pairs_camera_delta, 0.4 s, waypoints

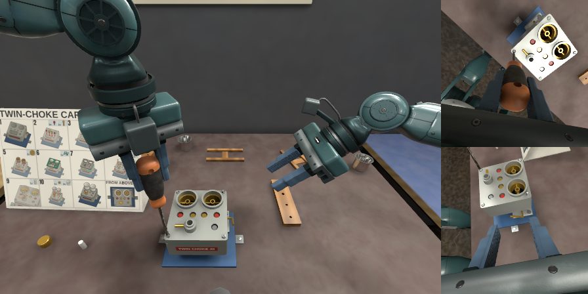R 117 60 420, -72 55 42, 0 -61 79, 43. L -109 47 312, 0 80 60, 84 -33 43, 31. Base. Head 0 37. Camera 520, 0 -80 -60

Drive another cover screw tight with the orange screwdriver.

R: position x=+0 y=+0 z=+0 | L: position x=+0 y=+6 z=+5 rotation rx=+0.0 ry=-4.8 rz=-3.0 grip=-31 | base forward=+0 left=+0 turn_left=+0.0
